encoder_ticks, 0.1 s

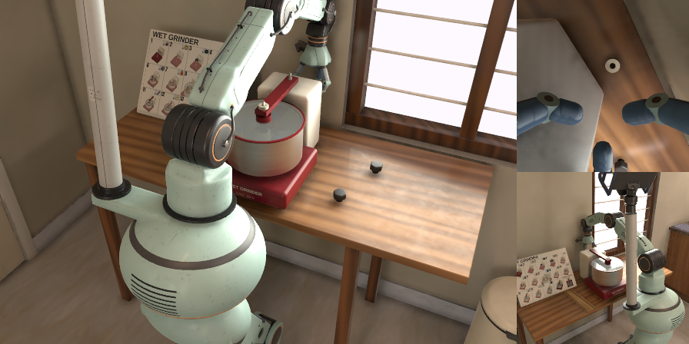R joints 1 52 54 0 73 59, 617 -15 169, -13 0 -99, 49 -87 -6, 38, tips 0 -27 133, 23 13 132, -23 13 133. Torso joints 278. Base. Camera -790 -527 979, 71 36 -61, 44 -90 -2
2063,2644,2667,2048,2876,2717,38,0,-27,133,23,13,132,-23,13,133,278,0,0,2048

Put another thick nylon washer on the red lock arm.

2063,2675,2674,2048,2837,2717,38,0,-27,132,24,13,132,-23,13,132,278,0,0,2048
